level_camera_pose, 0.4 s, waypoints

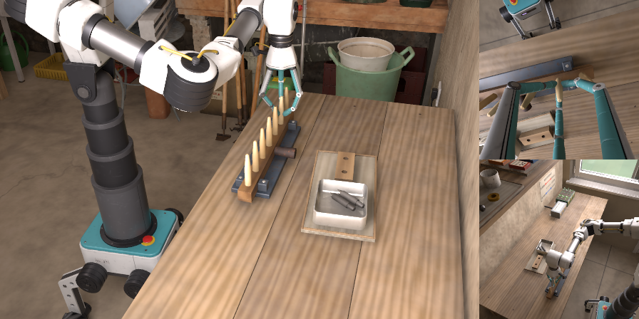R 94 655 1177, 1 100 1, 89 -1 45, 8, tips 0 -10 195, 9 5 196, -9 5 196. Base. Camera 735, -2 57 82, 100 4 0
R523664544501600501589499545008t500500500i500500500m500500500 B500500500

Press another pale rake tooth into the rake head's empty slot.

R523664544500600500589500545082t500545475i445468458m555467458
